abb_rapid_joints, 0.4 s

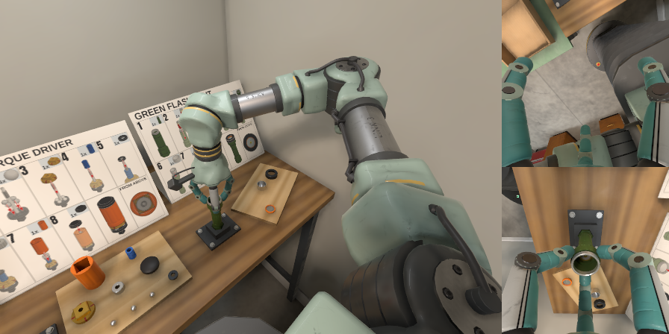R joints 107 54 -112 113 -112 94 -121, 452 -286 126, 0 0 -100, 86 -51 0, 35, tips 0 -25 146, 22 13 146, -22 12 146. L joints 116 43 -59 134 -92 137 -38, 248 192 366, 0 0 -100, 0 -100 0, 142, tips 0 82 147, 71 -41 147, -71 -41 147. Torso joints 413. Base. Head -44 39. Camera 87 -60 579, 56 -54 -63, -70 -72 0
T_ROB_R: MoveAbsJ [106.9,54.1,-112.0,112.6,-112.2,93.9,-121.3], vmax, fine, tool0;
T_ROB_R: g_MoveTo 34.8;
T_ROB_R: Set_thumb [0.0,-25.4,145.8];
T_ROB_R: Set_index [22.2,12.8,145.8];
T_ROB_R: Set_middle [-22.0,12.2,146.1];
T_ROB_L: MoveAbsJ [116.2,43.2,-58.7,133.5,-91.9,137.3,-37.5], vmax, fine, tool0;
T_ROB_L: g_MoveTo 142.1;
T_ROB_L: Set_thumb [0.0,82.0,146.6];
T_ROB_L: Set_index [71.1,-41.0,146.5];
T_ROB_L: Set_middle [-71.1,-41.0,146.5];
Set_torso [413.1];
Set_base [0.0,0.0,0.0];
Set_head [-44.1,38.9];

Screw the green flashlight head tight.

T_ROB_R: MoveAbsJ [103.4,54.9,-107.1,112.7,-114.9,97.5,-80.2], vmax, fine, tool0;
T_ROB_R: g_MoveTo 19.8;
T_ROB_R: Set_thumb [0.0,-17.1,142.6];
T_ROB_R: Set_index [10.4,6.0,140.6];
T_ROB_R: Set_middle [-10.2,5.4,141.2];
